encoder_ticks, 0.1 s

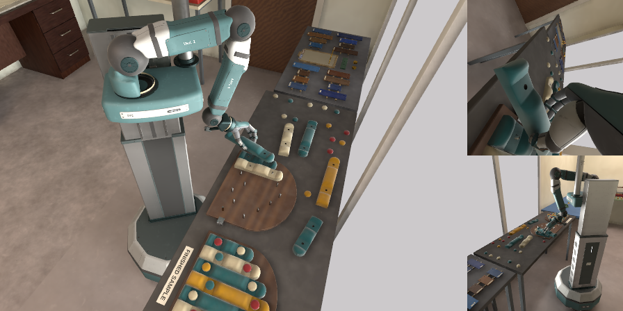R joints -94 74 128 -71 -45, 44 397 82, 40 36 -84, -62 78 4, 39, tips 15 20 124, 22 75 125, 4 73 125. Torso joints 864. Base. Camera 899 115 997, -65 16 -74, 22 98 2
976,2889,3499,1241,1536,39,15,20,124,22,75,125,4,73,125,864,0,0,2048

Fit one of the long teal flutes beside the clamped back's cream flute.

975,2889,3500,1240,1536,24,17,38,120,21,60,122,4,68,124,864,15,-1,1986
